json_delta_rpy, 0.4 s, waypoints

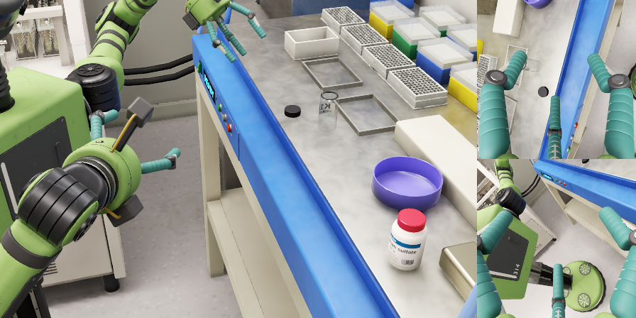R 378 -24 286, -31 89 -32, 94 34 5, 102. L 287 444 235, 72 -1 -69, -13 -98 -12, 78. Camera 848 -537 742, -42 71 -57, 86 50 -1

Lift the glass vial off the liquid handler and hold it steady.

{"right": {"position": {"x": -8.6, "y": 36.8, "z": -62.4}, "rotation": {"roll": 16.3, "pitch": 5.7, "yaw": -0.3}}, "left": {"position": {"x": 105.1, "y": 117.8, "z": -63.2}, "rotation": {"roll": 15.7, "pitch": 25.8, "yaw": 11.4}}}
